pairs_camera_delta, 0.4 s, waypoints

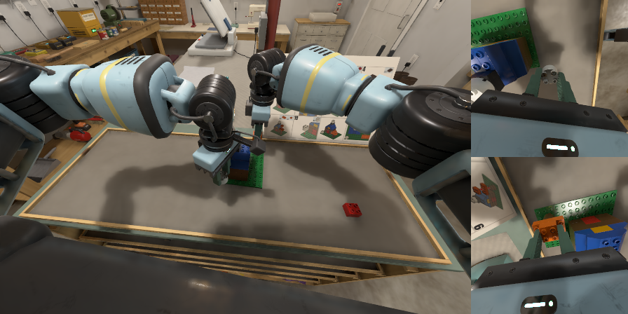R 75 -78 536, 0 66 75, -15 74 -65, 31. L -37 48 418, -1 66 75, -52 64 -57, 30. Base. Head 10 49. Camera 441, 0 -66 -75

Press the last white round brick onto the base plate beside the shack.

R: position x=+0 y=+0 z=+0 rotation rx=-0.1 ry=+0.0 rz=-0.1 grip=+14 | L: position x=+0 y=-1 z=+0 grip=-30 | base forward=+0 left=+0 turn_left=+0.0
